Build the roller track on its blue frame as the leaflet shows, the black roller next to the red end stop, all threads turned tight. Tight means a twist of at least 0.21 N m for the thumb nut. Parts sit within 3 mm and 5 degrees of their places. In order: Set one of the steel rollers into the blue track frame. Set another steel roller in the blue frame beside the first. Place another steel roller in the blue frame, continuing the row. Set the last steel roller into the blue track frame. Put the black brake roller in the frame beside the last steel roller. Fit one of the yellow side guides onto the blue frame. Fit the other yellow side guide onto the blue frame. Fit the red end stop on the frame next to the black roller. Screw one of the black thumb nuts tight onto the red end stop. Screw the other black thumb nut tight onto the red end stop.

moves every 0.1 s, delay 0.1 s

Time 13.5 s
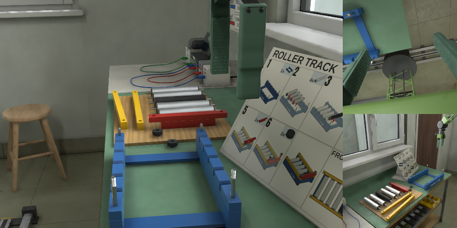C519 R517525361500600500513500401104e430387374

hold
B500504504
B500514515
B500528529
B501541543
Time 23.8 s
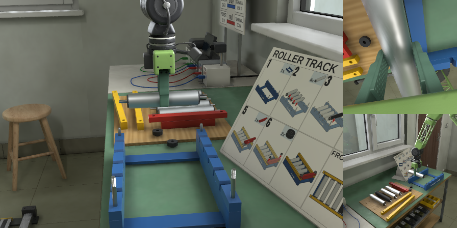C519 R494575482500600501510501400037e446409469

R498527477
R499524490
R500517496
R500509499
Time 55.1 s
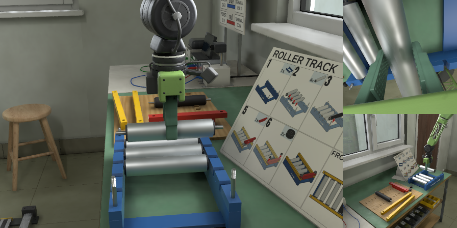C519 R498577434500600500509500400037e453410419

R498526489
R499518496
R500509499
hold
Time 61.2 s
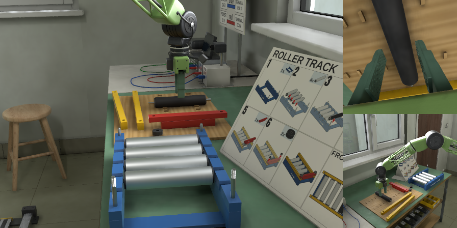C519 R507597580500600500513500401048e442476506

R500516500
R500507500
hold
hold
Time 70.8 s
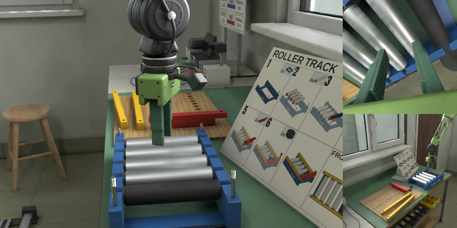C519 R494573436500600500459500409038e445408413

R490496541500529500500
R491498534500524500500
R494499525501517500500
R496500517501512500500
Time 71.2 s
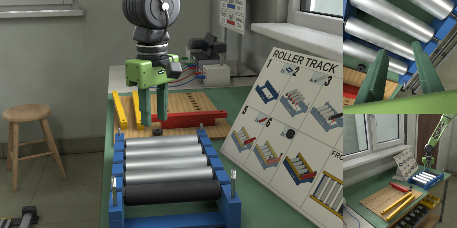C519 R490572453500600500427500431038e440409422

R497500508
R499501503500502500500
hold
hold
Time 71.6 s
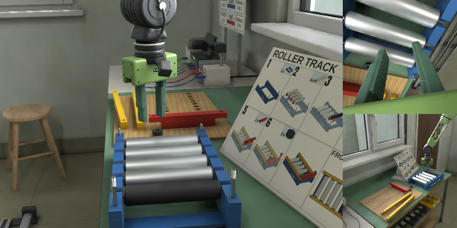C519 R489572456500600500422500438038e440409423

B501502500
B504509503
B511521507
B519535511
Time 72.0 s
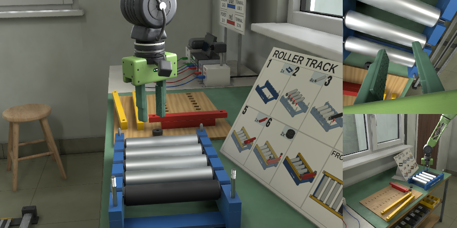C519 R488572459500600500422500437038e439409428

B524545514
B526547515
B524541514
B518531511
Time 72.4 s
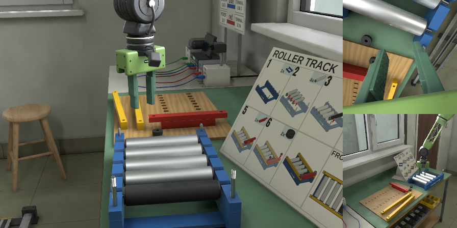C519 R481572487500600500425500434038e432409454

B509516506
hold
hold
hold
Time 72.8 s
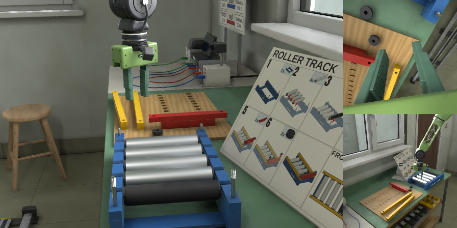C519 R478572496500600500426500433038e431409460

hold
hold
R499500502
R497500510500502500500
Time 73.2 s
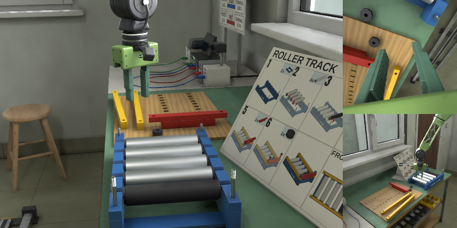C519 R478572496500600500426500433038e431409460

R493500521500505500500
R489500535500507500500
R486500545500509500500
R485501549500510500500
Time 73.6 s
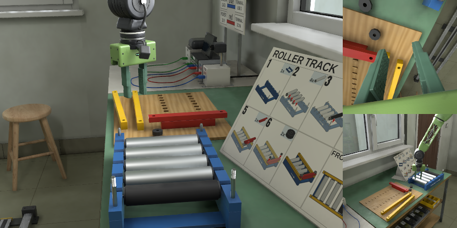C519 R475572507500600500421500439038e427411468

R484501550500510500500
R484500550500510500500
R484501550500510500500
R485502550501510500500
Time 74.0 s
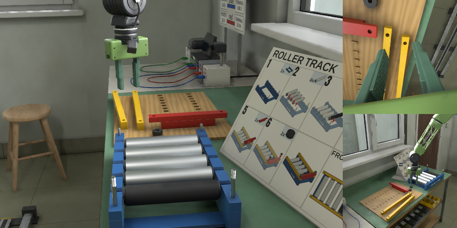C519 R468572528500600499413500451038e421416480

R485502550501510500500
R484502550500510500500
R484504550500510500500
R484506550501510500500
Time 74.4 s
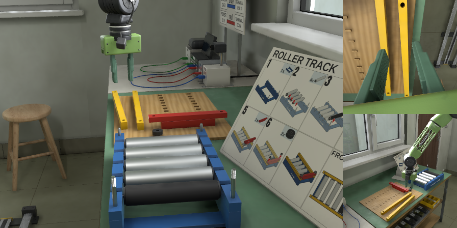C519 R461573550500600499406499465038e415423492

R485508547501510500500
R488512540500508500500
R491517529500506500500
R495518516
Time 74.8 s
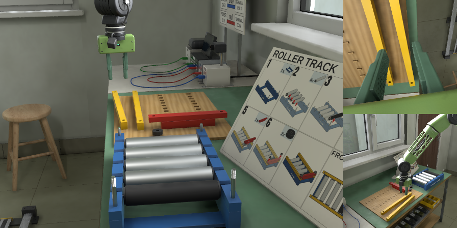C519 R456577568500600499403499478038e411431503

R498515505
R500508500
hold
R500500500
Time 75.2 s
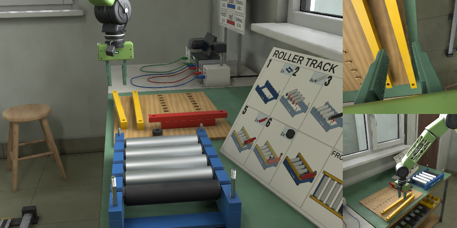C519 R455582570500600500402500479038e412434505

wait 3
R500500499
hold
R500500499
hold
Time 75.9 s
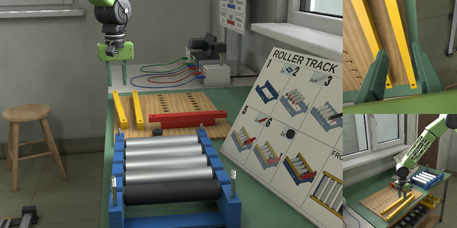C519 R455582570500600500402500479038e412434505

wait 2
R500509500
R500519501
R500529501
R499532500
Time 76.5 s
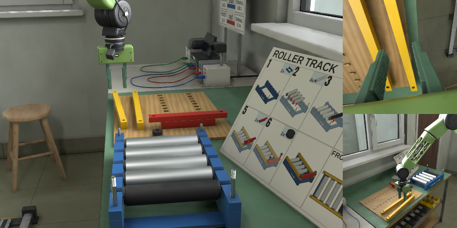C519 R455588570500600500402500479038e413439507

R499532500
R500530500
R500523500
R500515500
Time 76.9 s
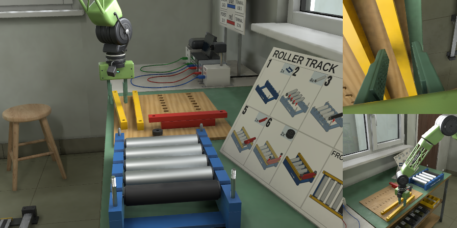C519 R455601570500600500402499479038e416447511

R500507500
hold
R500500500
R500500500500500500462
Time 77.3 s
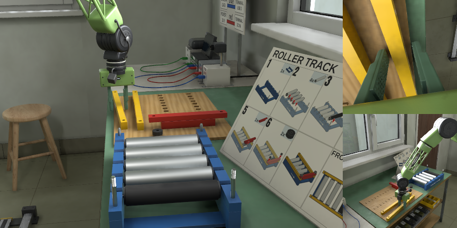C519 R455603570500600500402500479038e416448512

hold
hold
hold
hold
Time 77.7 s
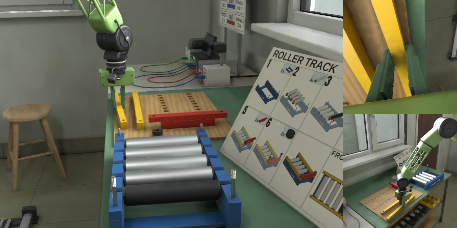C519 R455604570500600500402500479019e416448512

hold
hold
hold
R500488500
R500475499
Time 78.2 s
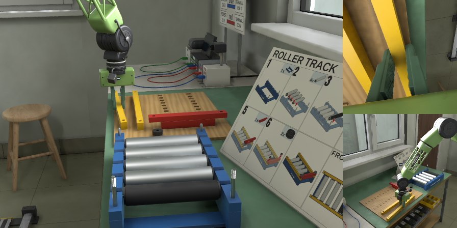C519 R455602570500600500402500479018e416447511

R501459495
R502452489
R503450480500501500500
R503455470
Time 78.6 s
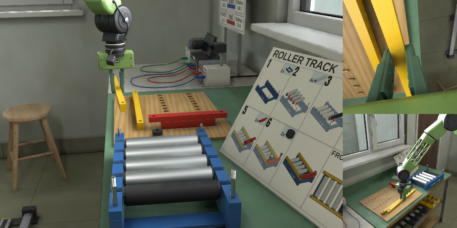C519 R455583566500600500402500480018e413433503

R505466460500501500500
R506474454
R506484455499501500500
R505491459499501500500
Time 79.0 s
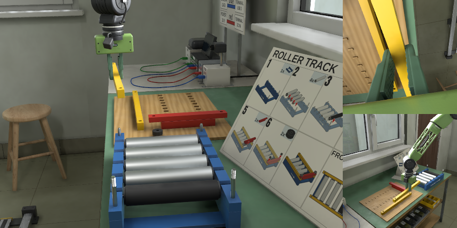C519 R458572548500600500402500481018e413419490

R504497470
R503498480500501500500
R501499491
hold
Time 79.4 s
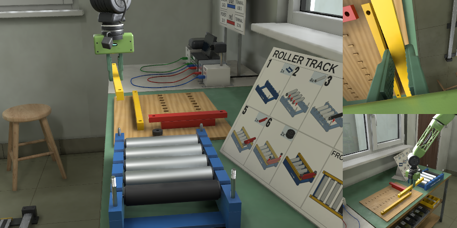C519 R459571538500600501402500482018e415415485

R500500499
hold
hold
hold
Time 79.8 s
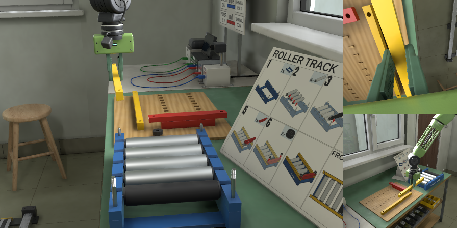C519 R459571538500600500402500482018e415415484

R502500488
R503500475500501500500
R505499460
R506499451500501501500
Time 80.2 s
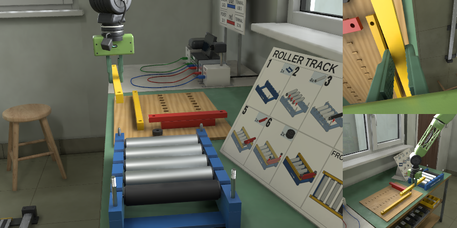C519 R460571528500600500402500483018e417412479

R507499446
R507499445499502500500
R507500445
R507499445499501500500
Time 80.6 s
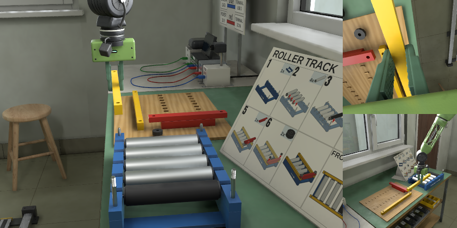C519 R463571505500600500401500485018e422407467

R507499445500501500500
R506500445500502500500
R506500445
R507500445499501500500
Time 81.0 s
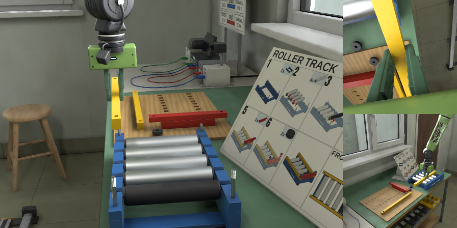C519 R466571482500600501401500487018e427402453

R507500445499501500500
R507500445499502500500
R507500446
R507501446500501500500
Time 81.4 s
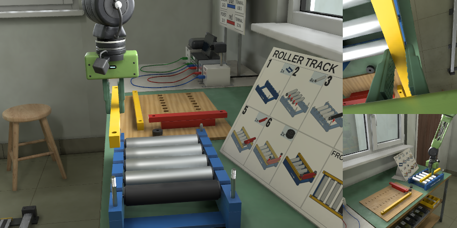C519 R468571458500600500401500489018e433400439

R506502451500501500500
R505503458
R503505472499501500500
R502506484
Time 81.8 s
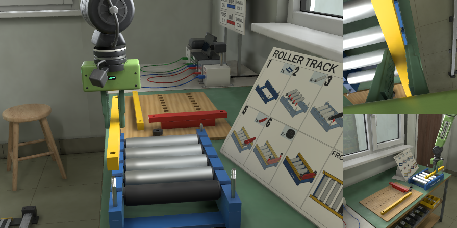C519 R471573441500600500401500490018e438400427

R501505494
hold
hold
hold
R500500500
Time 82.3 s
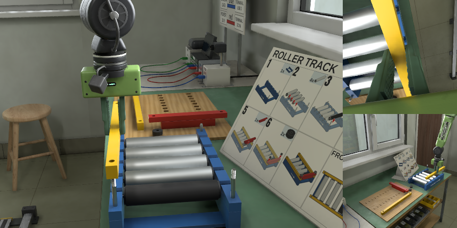C519 R471574439500600500400500490018e439401427

R500501500
R500504500
R500506500
R500507500
R500506500
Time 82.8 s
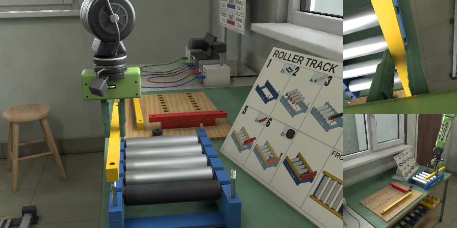C519 R471576439500600500400500490018e441402428

hold
hold
hold
R500500500
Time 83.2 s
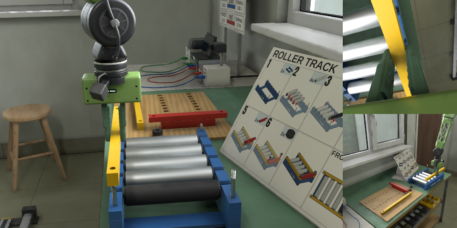C519 R471578439500600500400500490018e442403428

hold
hold
R500504500
R500509500
R501513501
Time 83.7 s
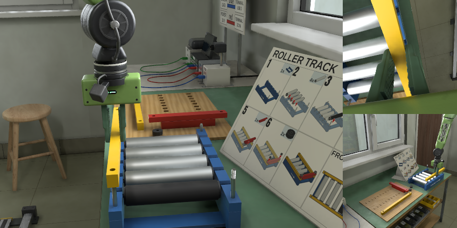C519 R471580439500600500400500490018e443405429

R500514500
R500516500
R500517500
R500514500
